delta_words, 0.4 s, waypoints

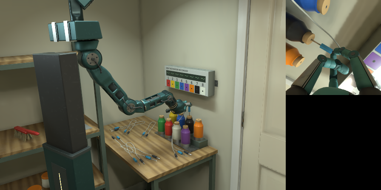R 287 495 1570, 74 19 64, 15 -98 13, 16, tips 0 29 106, 9 5 151, -9 5 151. Base. Camera 755, -1 25 97, 100 5 0

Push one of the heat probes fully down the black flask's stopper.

R away 1 open 4t500500499i481489486m520488485 B500500500
